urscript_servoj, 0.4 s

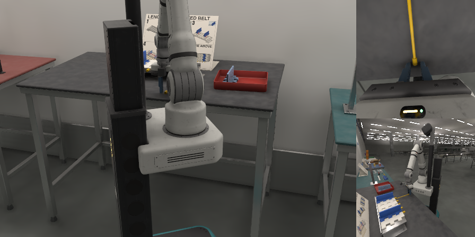R joints -86 19 129 1 33 30, 83 387 19, -1 -2 -100, 83 -56 0, 26. Torso joints 461. Base. Camera -296 -1187 585, 24 88 -40, 96 -27 -2
servoj([-1.5061, 0.3276, 2.2589, 0.0173, 0.5752, 0.5183])
rq_move(195)
set_torso([0.461])
set_base([0.000, 0.000, 0.0000])

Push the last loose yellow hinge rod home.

servoj([-1.5052, 0.3416, 2.2620, 0.0179, 0.5574, 0.5167])
rq_move(255)
set_base([0.000, 0.000, -0.0007])
